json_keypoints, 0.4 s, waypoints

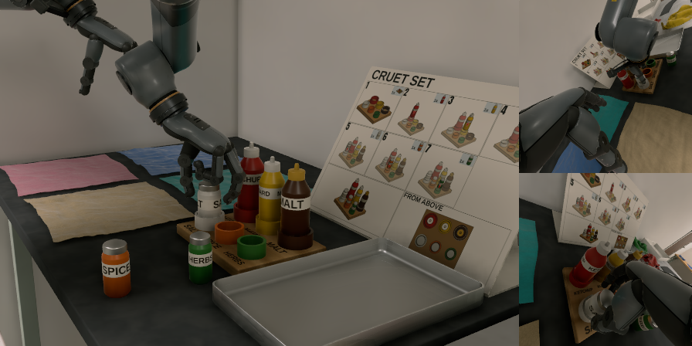R 540 -78 83, 0 0 -100, 67 -74 0, 54, tips 17 11 124, 27 82 125, 6 82 125, -13 40 66. L 474 171 224, 2 0 -100, -82 58 -1, 96, tips 17 13 122, 29 -106 123, 6 -107 125, -18 -107 121. Base. Camera 107 -919 390, 51 81 -28, 85 -53 1
{"right": {"points": [539.8, -77.7, 202.9, 515.5, -50.1, 82.9, 564.8, -105.1, 83.0], "thumb": [16.8, 11.3, 123.6], "index": [26.7, 81.7, 124.7], "middle": [5.6, 81.6, 124.9], "ring": [-13.1, 40.3, 65.6]}, "left": {"points": [471.6, 170.3, 344.4, 426.2, 204.1, 223.7, 521.0, 137.3, 225.1], "thumb": [16.9, 12.7, 122.0], "index": [29.1, -106.0, 123.5], "middle": [5.6, -106.9, 124.6], "ring": [-18.0, -107.0, 121.0]}, "base": [0.0, 0.0, 0.000]}

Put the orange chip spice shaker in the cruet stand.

{"right": {"points": [540.0, -77.7, 216.8, 515.5, -49.8, 96.7, 565.1, -105.2, 96.8], "thumb": [16.8, 11.5, 123.6], "index": [26.8, 82.0, 124.8], "middle": [5.6, 81.7, 124.8], "ring": [-13.2, 40.4, 66.3]}, "base": [0.2, 0.0, 0.000]}
